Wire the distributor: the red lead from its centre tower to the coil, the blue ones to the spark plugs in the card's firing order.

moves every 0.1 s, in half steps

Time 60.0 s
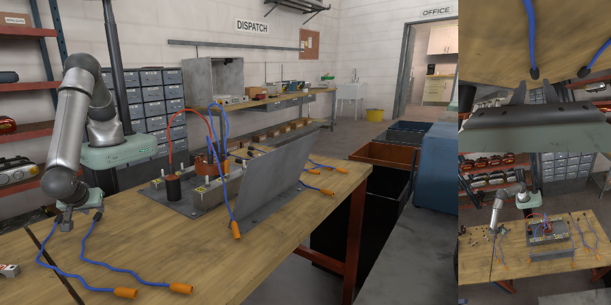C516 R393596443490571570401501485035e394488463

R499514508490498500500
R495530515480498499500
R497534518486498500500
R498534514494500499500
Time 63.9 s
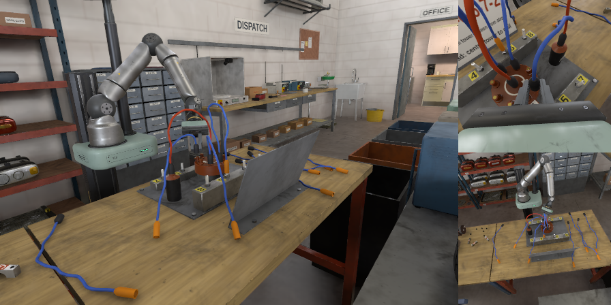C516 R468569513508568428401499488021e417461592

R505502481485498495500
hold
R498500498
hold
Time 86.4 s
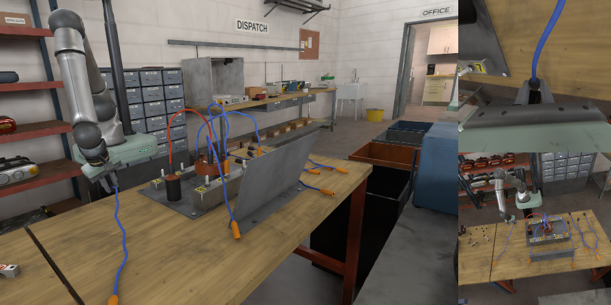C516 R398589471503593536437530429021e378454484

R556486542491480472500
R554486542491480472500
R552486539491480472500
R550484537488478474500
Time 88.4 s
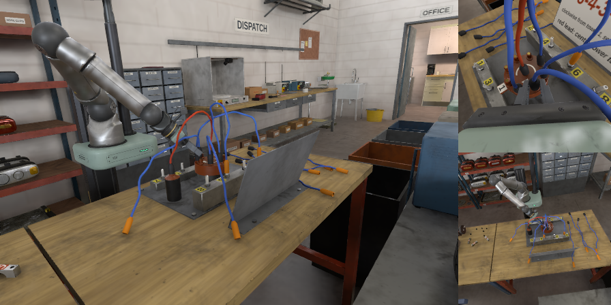C516 R473569502567571521530500405021e370465472

R510502502
hold
hold
hold
hold
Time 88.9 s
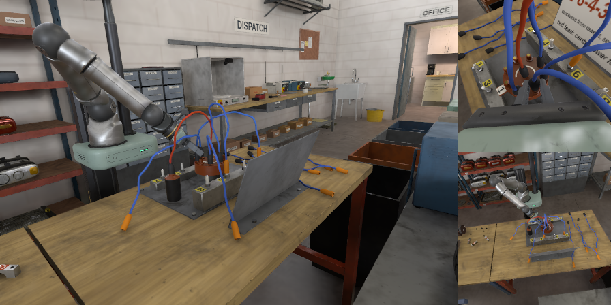C516 R474570502568571521530500404021e371466471

R498510500500498498500
R496520501498496498500
R498526500
R500528500
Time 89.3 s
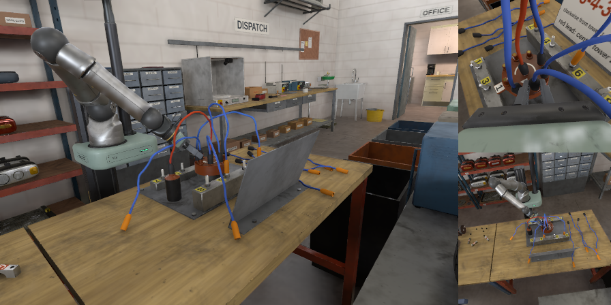C516 R473573502568570521531499405021e371470468

R500530500500500502500
R502528502499500504500
R502520502
hold
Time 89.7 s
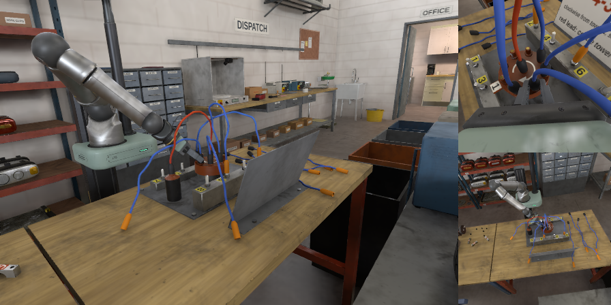C516 R474576502569570521531498405021e372473466

hold
R500508502
R498500500502500502500
R498498502
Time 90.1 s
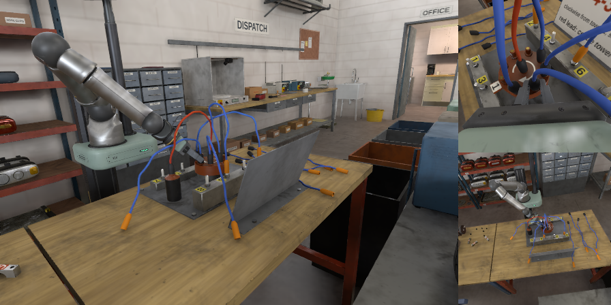C516 R474576502568570521531499405021e372473466

R498498502500500500500
hold
hold
R498498502500500500510
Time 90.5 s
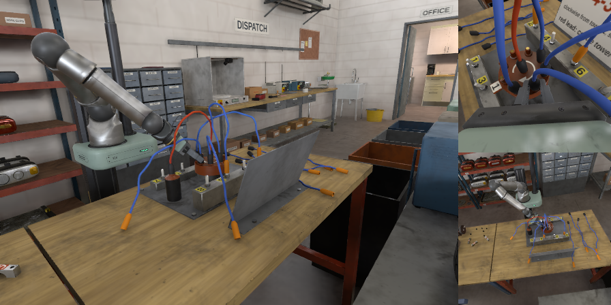C516 R474576502569570521531499405021e372473466

R498498500500500500506
R498498500
hold
R496496499
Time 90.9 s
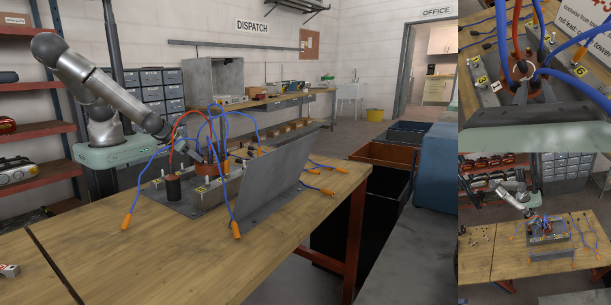C516 R473576502569570521531499405027e371473466

R479476494
R458458487500498502503
R430470482497492506500
R412494479494486511500
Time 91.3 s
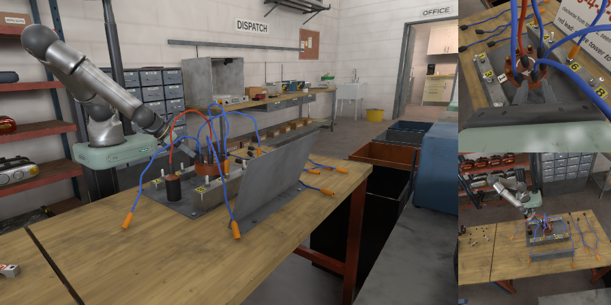C516 R464570499567571522533498406027e361465471

R404512477491482515500
R403522473489480516500
R405526465491480519500
R411526454490480521500e490470533
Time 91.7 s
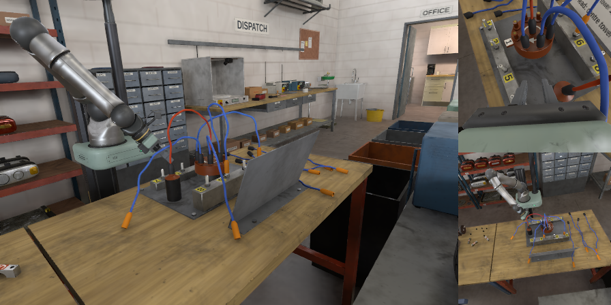C516 R442574493554580525547496412030e350459478

R426520436490480525500e517468533
R438514422489482529500
R453508411489486529500
R462502402487488528500
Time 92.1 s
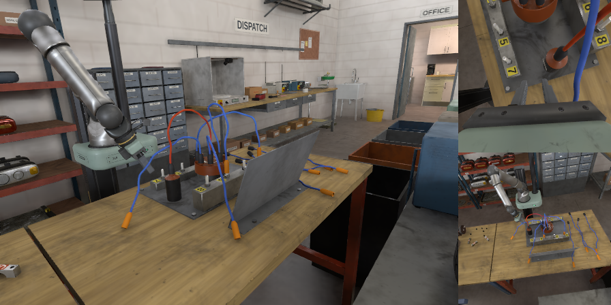C516 R428577476534591524558500419030e355453484

R465504400482486523500
R465508400479484519500
R469512399477484516500
R477514399479484515500
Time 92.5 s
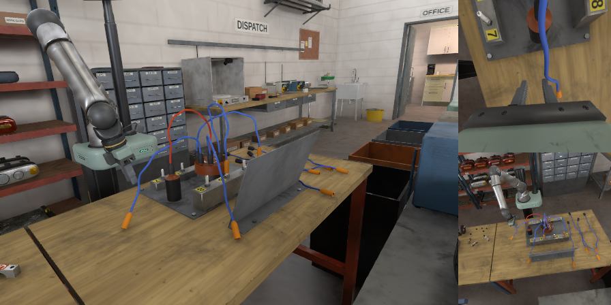C516 R420578454518598513567498426030e362453483

R479512397481484517500
R482512404481484515500
R492506442488490510500
R497502481
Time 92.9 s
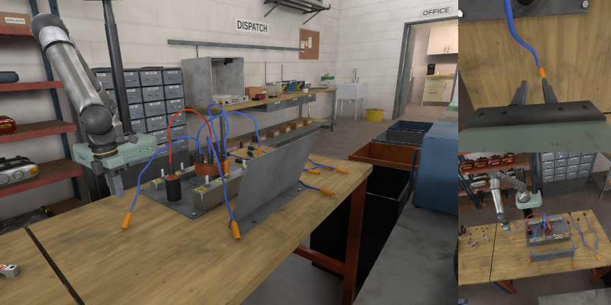C516 R416581436506600503575497434030e367458479

hold
R502500500498500500500
hold
R502506500498498500500
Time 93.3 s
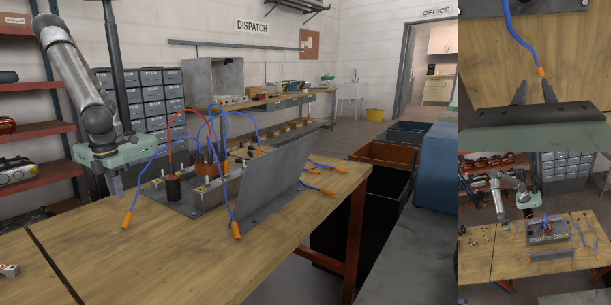C516 R416580435506600502575497434030e367457479

R506530491491490494500
R509552481481482491500
R509552481477480490500
R510538490479482492500
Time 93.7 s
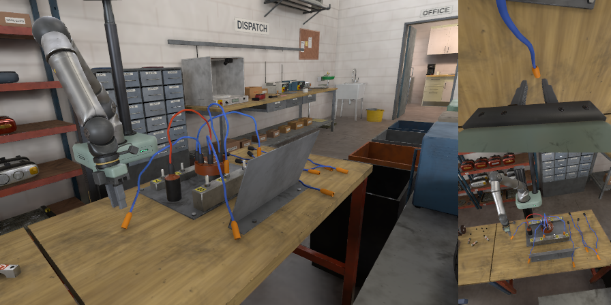C516 R418590432512599492582485444030e369461476

R507518497487490496500
R504506501
hold
hold
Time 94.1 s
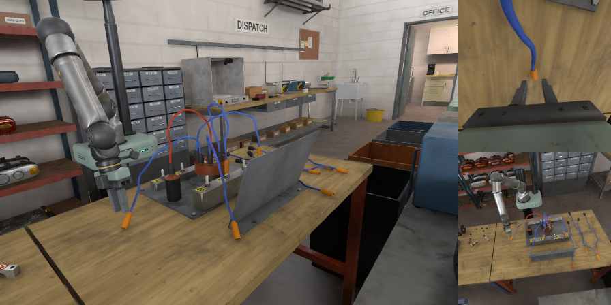C516 R419592432514598486584481449030e372461476

R504516503
R509532506
R513538506
R510532504
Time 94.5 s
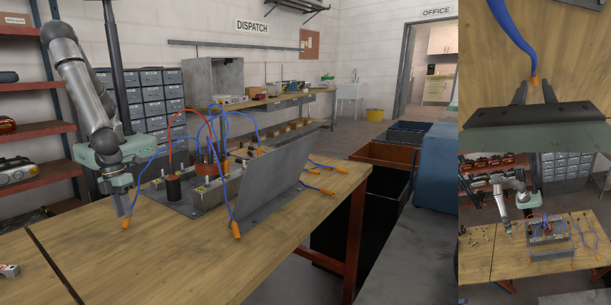C516 R420598433514598487584481449030e376464474

R506520503
hold
hold
R500500500500500500470
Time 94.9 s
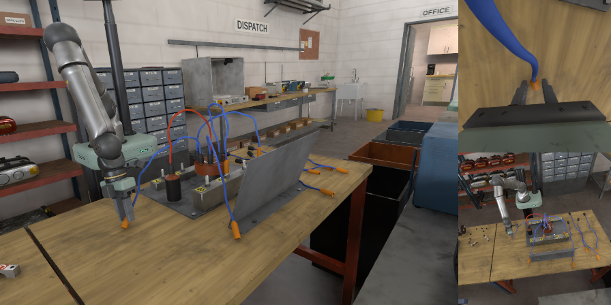C516 R421600433514598486584481449030e378465473

hold
hold
hold
hold
hold
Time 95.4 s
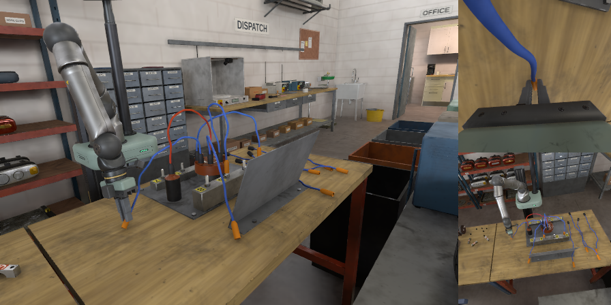C516 R421600433514598487584481449011e378465473

R502472513504498499500
R503446529510498500500
R503444555518498499500
R508458581527496497500
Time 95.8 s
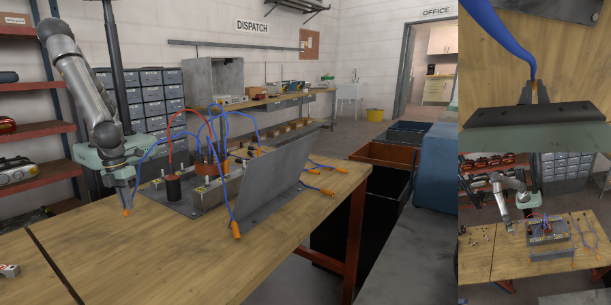C516 R422592440515599494584484448010e371461476

R510466595533496496500
R513470600535498496500
R515472600534498492500
R517470600532498489500
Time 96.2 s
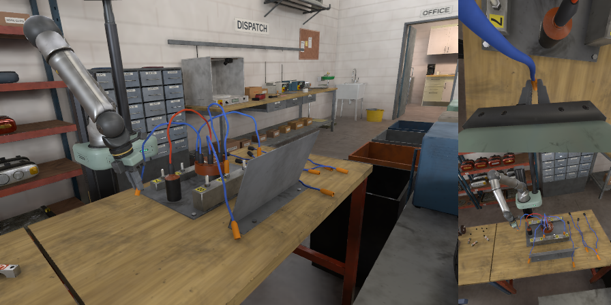C516 R424584462519596519585494447010e360459477

R517470600532498489500
R517472602533500487500
R517476600533500485500
R519478601533500485500
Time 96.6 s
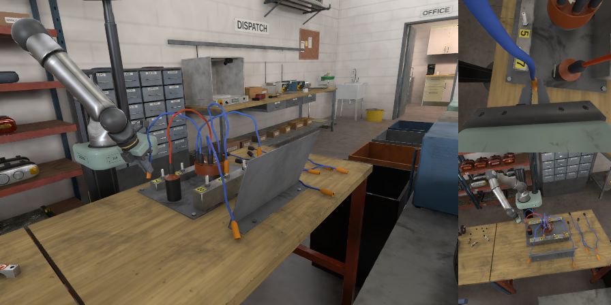C516 R428578484527587541585498447010e352461476

R522480597531500485500
R521486591527500484500
R516502570523502486500
R512516547516502491500
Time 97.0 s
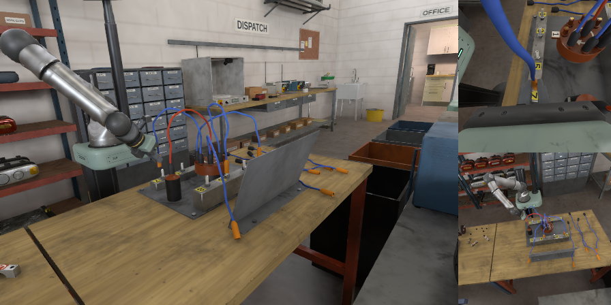C516 R432576503536574557584500446010e345470470

R506514523
R503506507502500498500
hold
hold
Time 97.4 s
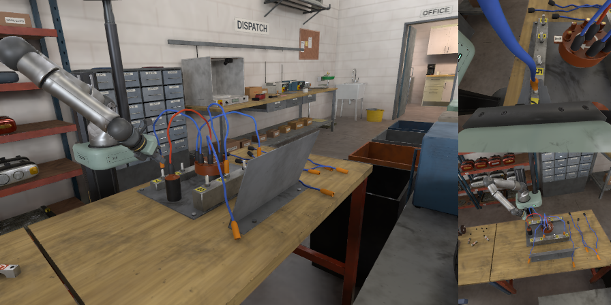C516 R433578506538570560584500446014e345474467

hold
R498508498
R499516496500498498500
R498520498
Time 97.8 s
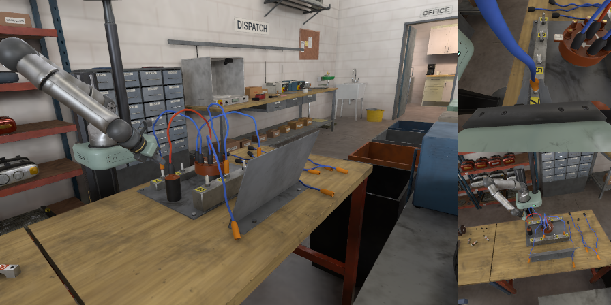C516 R433579506538570560585500447016e345476466

R498520500
R500520500
R502520498
R502522500498500502500
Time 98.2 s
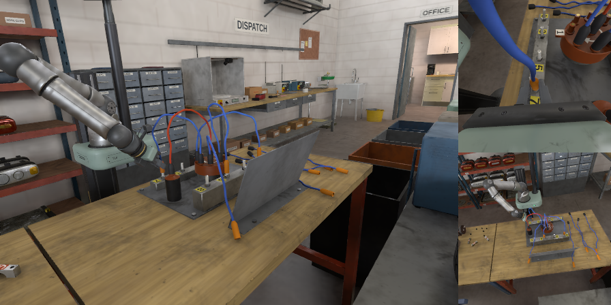C516 R433583506538570561585500447016e346480464

R502520502496500501500
R504524503
R504528503495500503500
hold
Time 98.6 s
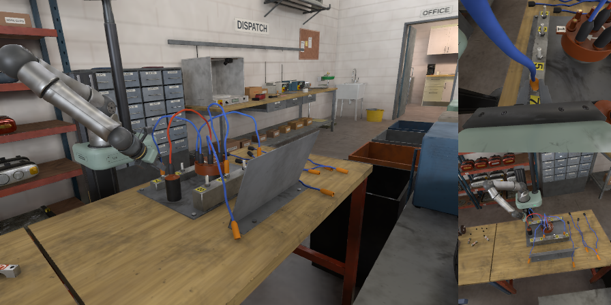C516 R433585506538570560585499447016e347480463

R504522503
hold
hold
R502510500498502502500
R500500498500502500500
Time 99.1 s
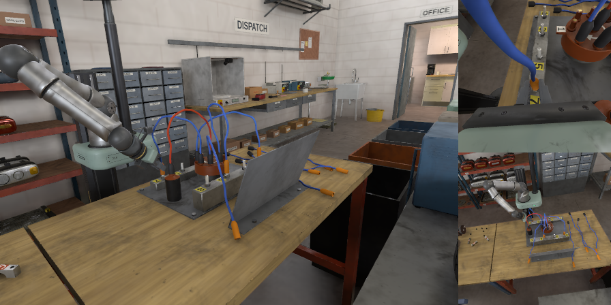C516 R433585506538570560585500447016e346480463

R500498498
hold
hold
R500498498500500500511
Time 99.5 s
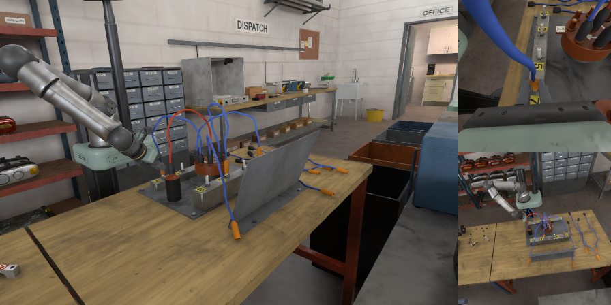C516 R433585506538570560584500446016e346480463

hold
hold
hold
R493488491
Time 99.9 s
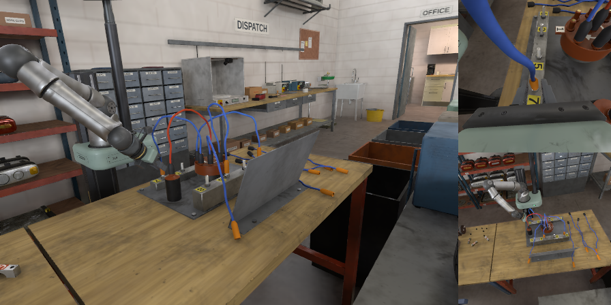C516 R433585505538570560584500446027e346480463

R482464475
R469460454498500500503
R459480434
R470500418498500498500
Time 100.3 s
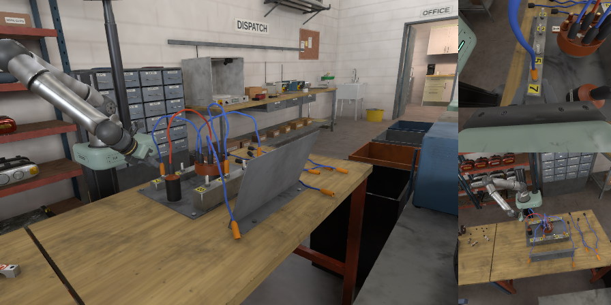C516 R427578496538571559584499446030e337476469

R497512410499502496500
R528514411496502497500
R549510415494504497500
R561506419492504497500
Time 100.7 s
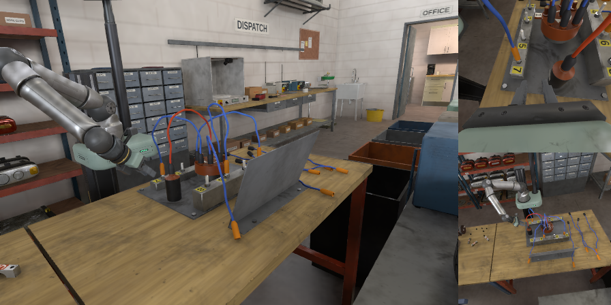C516 R431580476542571557583495445030e339483464

R566506422493504495500
R570510425491506494500
R570512423489506492500
R570514423485506491500
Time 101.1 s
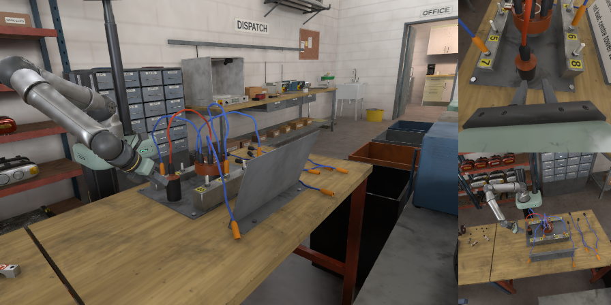C516 R446582458547572551581488443030e349490458

R570518423483506491500
R570520425483506491500
R570518423481506491500
R570516423479506492500
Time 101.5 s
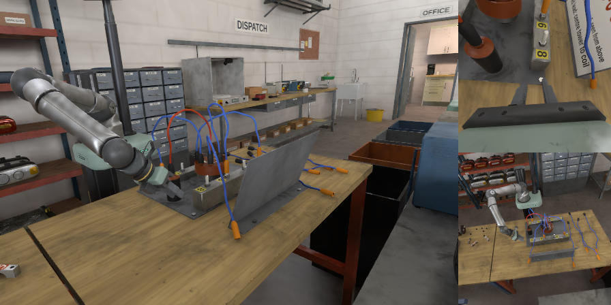C516 R462586441553575540578475442030e361498454

R570514423479508492500
R570512423479508492500
R572512423479506494500
R576510426478506496500
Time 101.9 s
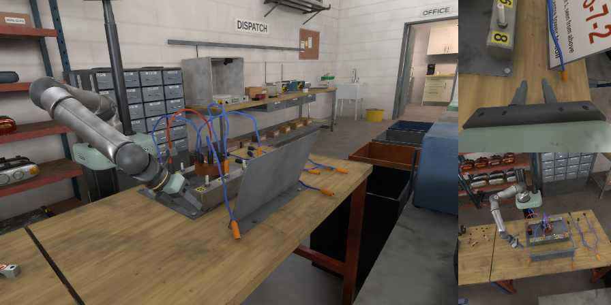C516 R478589424558577526574463443030e374505453

R577510428478506496500
R575516440478506496500
R577524456482506497500
R559522474488504498500
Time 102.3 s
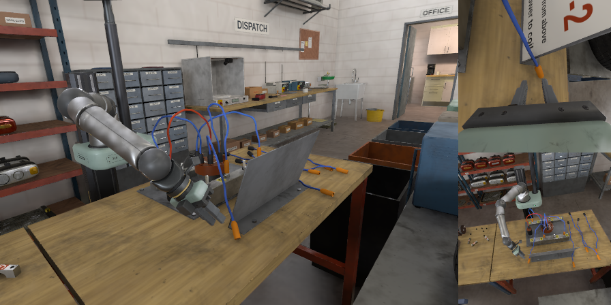C516 R495593411561578512570453447030e391514455

R528512489
hold
hold
hold
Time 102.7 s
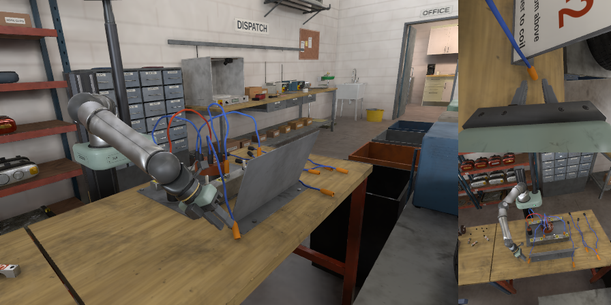C516 R498594410561578510570452447030e395517456

R503504505487504496500
R508510512475506492500
R511512518473506491500
R514516515477504494500
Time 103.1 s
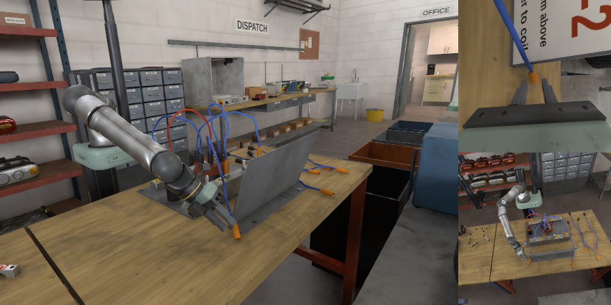C516 R500597412566575494565440454030e392511455

R520518512487502496500
R523520508
R515516505
hold
